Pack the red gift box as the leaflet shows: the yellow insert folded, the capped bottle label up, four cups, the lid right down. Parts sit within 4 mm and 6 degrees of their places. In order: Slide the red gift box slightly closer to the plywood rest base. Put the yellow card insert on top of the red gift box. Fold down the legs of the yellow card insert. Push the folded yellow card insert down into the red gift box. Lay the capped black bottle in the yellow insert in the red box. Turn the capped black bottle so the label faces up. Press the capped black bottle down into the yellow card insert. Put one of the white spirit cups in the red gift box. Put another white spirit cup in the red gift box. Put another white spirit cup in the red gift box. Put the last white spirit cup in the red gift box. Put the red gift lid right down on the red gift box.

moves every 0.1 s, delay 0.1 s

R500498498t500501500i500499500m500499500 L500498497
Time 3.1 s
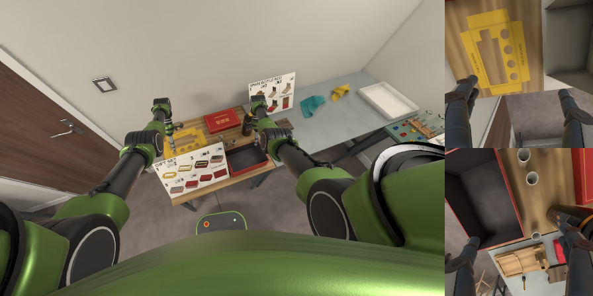C562 R551706386500600500488500599126t500425646i512574647m488574647e551620322 L423701376500600500513500401126t500575645i512426647m488426647e432612314

R506504494501505501500t500509500i500491500m500491500
R515513490504514503500t500512500i500488500m500488500
R524522484506524505500t500511500i500489500m500489500
R529525480506531507500t500510499i500490499m500490499
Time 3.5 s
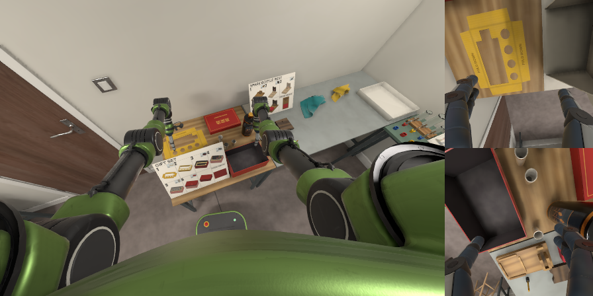C562 R554709385498600502496498600112t500435646i512564647m488564647e552622320 L423701376500600500513500401126t500575645i512426647m488426647e432611314

R529524479506535508500t500511500i500489500m500489500
R525520480505537509500t500511500i500489500m500489500
R519515483504538510500t500512500i500488500m500488500
R514510487504538511500t500511500i500489500m500489500 L500498496
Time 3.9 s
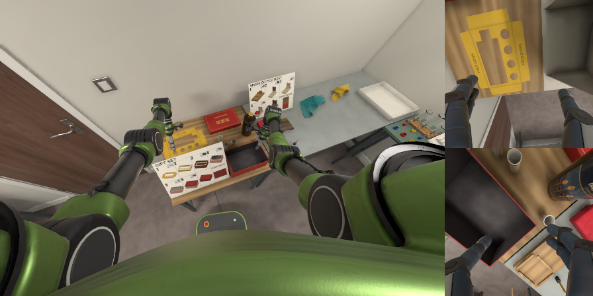C562 R562716380493599509530493595091t500445646i512553647m488553647e560632309 L423701376500600500513500401126t500575645i512426647m488426647e432611315

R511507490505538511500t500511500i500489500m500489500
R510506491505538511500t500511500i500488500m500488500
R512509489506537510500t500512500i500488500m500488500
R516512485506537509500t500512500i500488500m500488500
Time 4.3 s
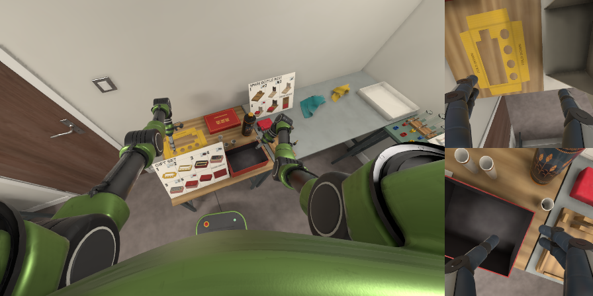C562 R566719376487597520572495569062t500460646i512539647m488539647e564639298 L423701376500600500513500401126t500575645i512426647m488426647e432612314

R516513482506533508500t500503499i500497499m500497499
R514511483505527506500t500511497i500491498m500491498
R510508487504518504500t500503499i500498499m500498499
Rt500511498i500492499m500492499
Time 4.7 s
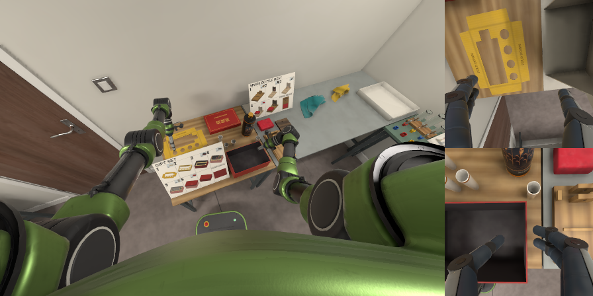C562 R571723372487595530591499542046t500468645i512531646m488531646e565645285 L423701376500600500513500401126t500575645i512426647m488426647e432612314

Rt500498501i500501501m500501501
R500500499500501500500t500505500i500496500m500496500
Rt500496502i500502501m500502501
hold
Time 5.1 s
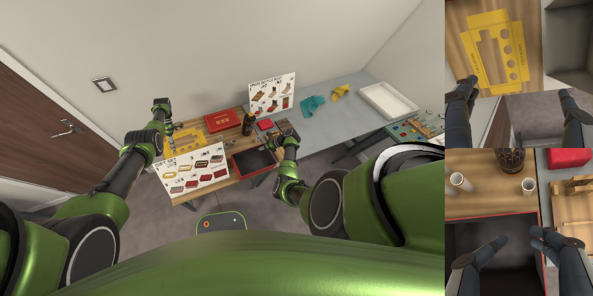C562 R572724371488594532594500534035t500474644i512526646m488526646e564647282 L423701376500600500513500401126t500575645i512426647m488426647e432611314

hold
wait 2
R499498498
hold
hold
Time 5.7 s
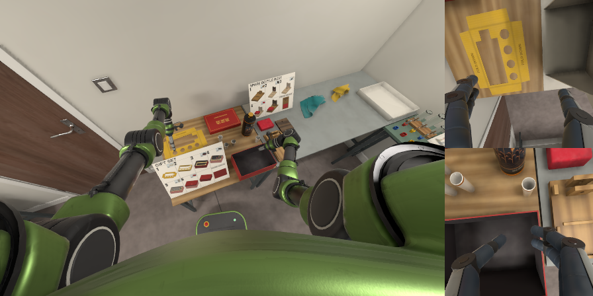C562 R572724371488594532594500534040t500471646i512528646m488528646e564647282 L423701376500600500513500401126t500575645i512426647m488426647e432611314

hold
R502498498
R514496494501500501500
R528494491
R536498486
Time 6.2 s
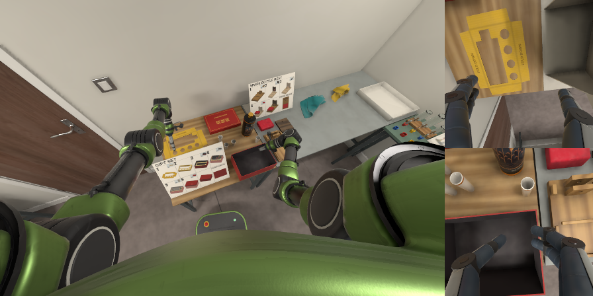C562 R574724370488594532594500534040t500471646i512528646m488528646e565647281 L423701376500600500513500401126t500575645i512426647m488426647e432611314

R537503484500499500500
R526505487
hold
R504500497
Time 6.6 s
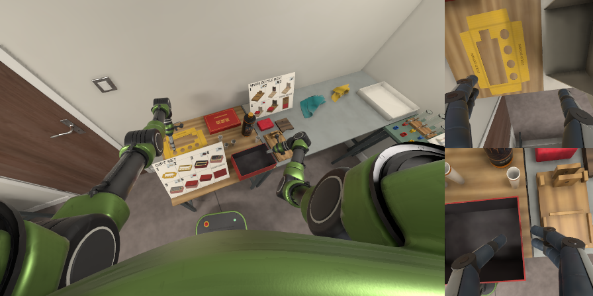C562 R585724366487594533594501535040t500471646i512528646m488528646e568646281 L423701376500600500513500401126t500575645i512426647m488426647e432611314

R500499498500500499500
hold
hold
hold
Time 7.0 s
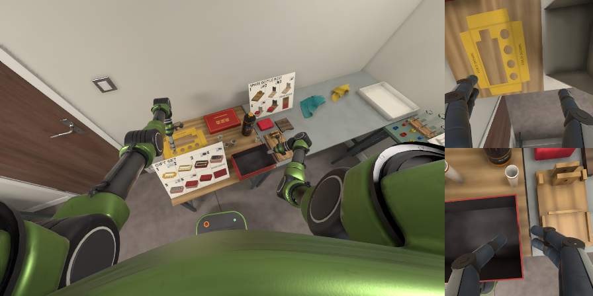C562 R586725365488594532594500535040t500471646i512528646m488528646e569646281 L423701376500600500513500401126t500575645i512426647m488426647e432611314

R500507499
R500515499499500500500
R500521500
R500522499
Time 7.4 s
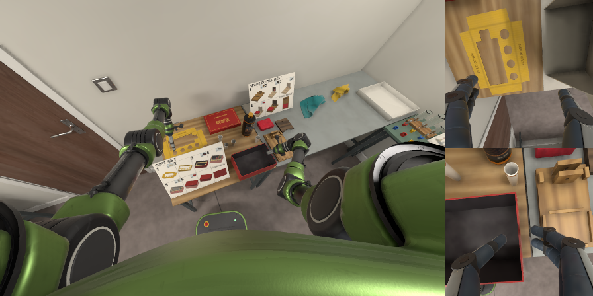C562 R586727365488594532594500535040t500471646i512528646m488528646e569646282 L423701376500600500513500401126t500575645i512426647m488426647e432611315

R500521499
R500518499
R499512499
R499506499
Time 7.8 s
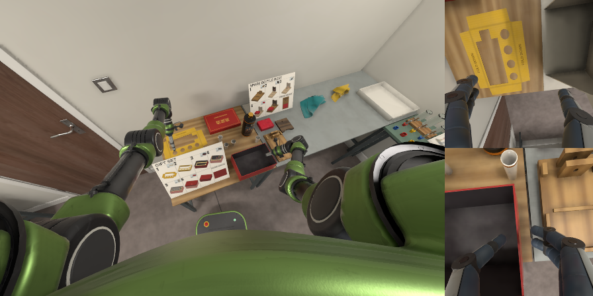C562 R586734365488594531594501535040t500471646i512528646m488528646e571644285 L423701376500600500513500401126t500575645i512426647m488426647e432611314

hold
Rt500505500i500496500m500496500
Rt500506500i500495500m500495500
hold
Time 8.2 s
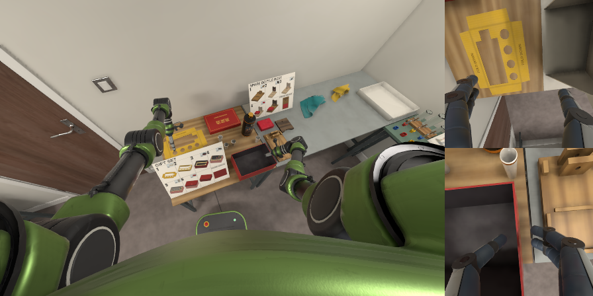C562 R586736365488594532594500535037t500473646i512526646m488526646e572644286 L423701376500600500513500401126t500575645i512426647m488426647e432611314

Rt500506500i500495500m500495500
Rt500506500i500495500m500495500
Rt500506500i500495500m500495500
Rt500506500i500495500m500495500
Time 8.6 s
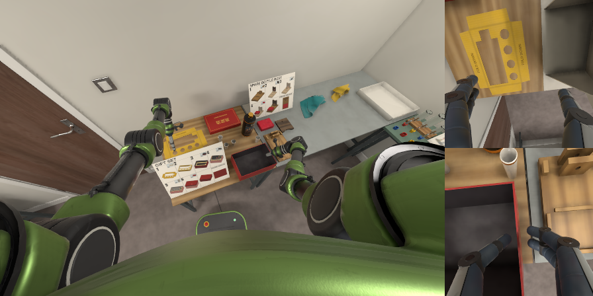C562 R586736365488594532594500535023t500480646i512521646m488521646e572644286 L423701376500600500513500401126t500575645i512426647m488426647e432611314

Rt500506500i500495500m500495500
Rt500506500i500495500m500495500
Rt500506500i500495500m500495500
Rt500506500i500495500m500495500
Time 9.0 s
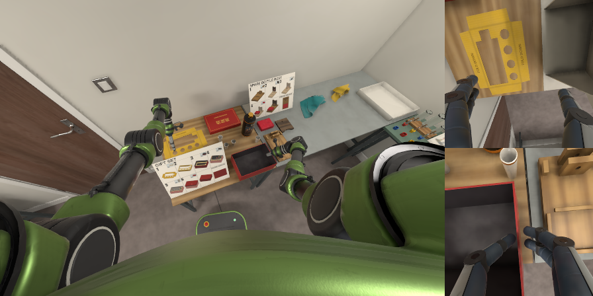C562 R586736365488594532594500535011t500487646i512515647m488515647e572644286 L423701376500600500513500401126t500575645i512426647m488426647e432611314

Rt500506500i500495500m500495500
Rt500505500i500495500m500495500
Rt500500499i500495500m500495500
Rt500499499i500495500m500495500
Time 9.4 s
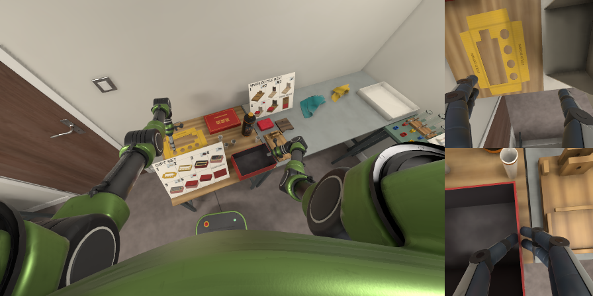C562 R586736365488594532594500535001t500492646i512510647m488510647e572644286 L423701376500600500513500401126t500575645i512426647m488426647e432611314

Rt500506498i500498499m500498499
Rt500513495i500495497m500495497
Rt500518492i500491495m500491495
Rt500518491i500489494m500489494
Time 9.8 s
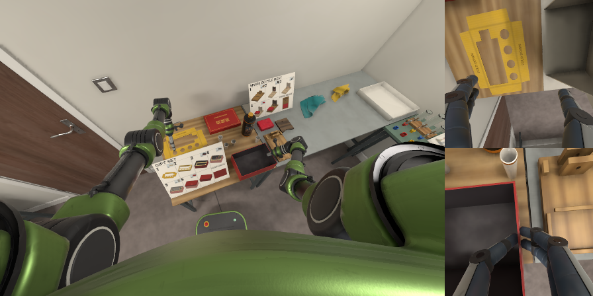C562 R586736365488594531594500535000t500493646i512509647m488509647e571644286 L423701376500600500513500401126t500575645i512426647m488426647e432611314

Rt500516492i500488495m500488495
Rt500515492
R500498502i500488495m500488495
R501498509
R502498517
R503498523
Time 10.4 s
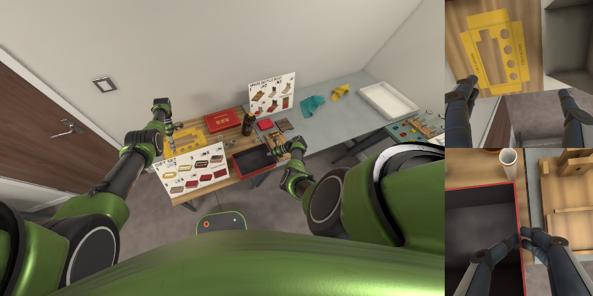C562 R586736367488594531594500535000t500494645i512509646m488509646e572643287 L423701376500600500513500401126t500575645i512426647m488426647e432611315

R503498521
R502498513
R500498505t500508496i500494497m500493497
Rt500499500i500501500m500499500
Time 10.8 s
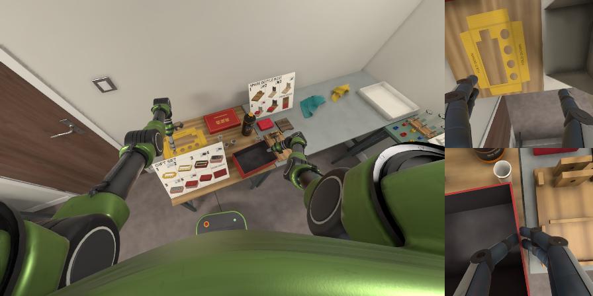C562 R587736373488594531594500535000t500494645i512508646m488510647e576638296 L423701376500600500513500401126t500575645i512426647m488426647e432611314

Rt500498500i500502500m500501500
Rt500497500i500503500m500502500
Rt500497500i500504500m500503500
Rt500491500i500508500m500508499
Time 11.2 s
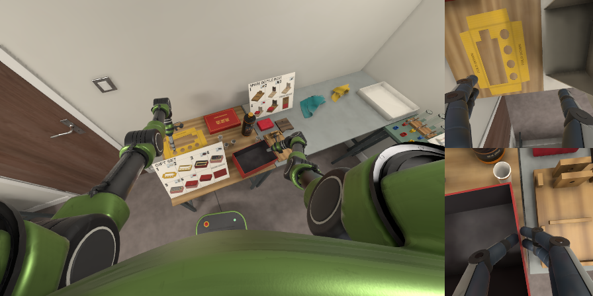C562 R587736374488594532594500535003t500492645i512511646m488512647e576637297 L423701376500600500513500401126t500575645i512426647m488426647e432612314

Rt500483500i500515500m500516499
Rt500484500i500512500m500512500
hold
hold
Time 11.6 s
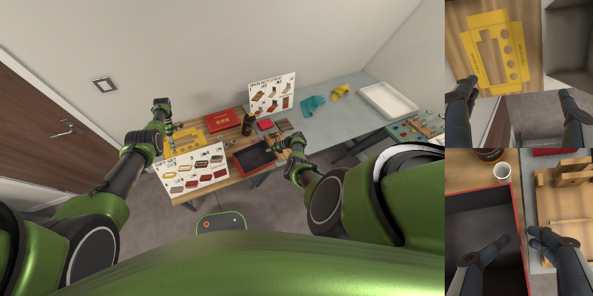C562 R587736373488594532594500535028t500478646i512522646m488523646e576637296 L423701376500600500513500401126t500575645i512426647m488426647e432611314

hold
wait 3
R499493499
R499485499
R499476498
